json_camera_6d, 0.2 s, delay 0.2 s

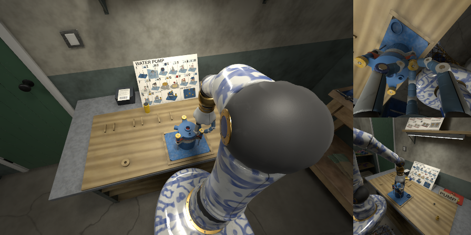R 114 58 649, 0 64 77, 31 73 -61, 19, tips 0 -17 146, 18 10 147, -13 8 146. Base. Camera 704, 0 -64 -77
{"arm": {"position": [0.114, 0.058, 0.649], "rotation": [0.951, -0.239, 0.197, 0.309, 0.730, -0.610], "gripper": 0.019, "thumb": [0.000, -0.017, 0.146], "index": [0.018, 0.010, 0.147], "middle": [-0.013, 0.008, 0.146]}, "base": [0.000, 0.000, 0.000]}

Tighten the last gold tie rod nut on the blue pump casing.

{"arm": {"position": [0.114, 0.059, 0.649], "rotation": [0.941, -0.261, 0.214, 0.338, 0.722, -0.604], "gripper": 0.019, "thumb": [0.000, -0.018, 0.146], "index": [0.019, 0.010, 0.147], "middle": [-0.014, 0.008, 0.146]}, "base": [0.000, 0.000, 0.000]}
